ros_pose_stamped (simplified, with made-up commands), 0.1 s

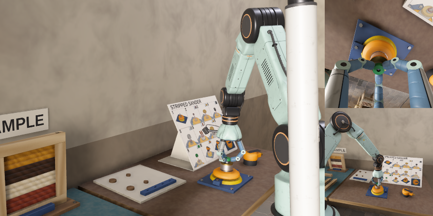R 321 -320 932, -1 0 -100, -11 -99 0, 20, tips 0 -19 132, 16 8 132, -15 9 132. Base. Camera -204 850 1365, 57 -80 -18, -81 -59 3
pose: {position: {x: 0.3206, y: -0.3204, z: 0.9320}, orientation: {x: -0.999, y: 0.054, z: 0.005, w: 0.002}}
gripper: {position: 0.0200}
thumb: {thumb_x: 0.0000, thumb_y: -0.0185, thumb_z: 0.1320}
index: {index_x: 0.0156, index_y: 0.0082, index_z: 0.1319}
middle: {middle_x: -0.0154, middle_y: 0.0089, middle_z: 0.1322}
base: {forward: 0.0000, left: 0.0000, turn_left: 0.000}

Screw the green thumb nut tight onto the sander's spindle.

pose: {position: {x: 0.3207, y: -0.3194, z: 0.9330}, orientation: {x: -0.956, y: 0.294, z: 0.004, w: -0.001}}
gripper: {position: 0.0051}
thumb: {thumb_x: 0.0000, thumb_y: -0.0132, thumb_z: 0.1290}
index: {index_x: 0.0063, index_y: 0.0036, index_z: 0.1260}
middle: {middle_x: -0.0062, middle_y: 0.0024, middle_z: 0.1255}
base: {forward: 0.0002, left: 0.0001, turn_left: 0.000}
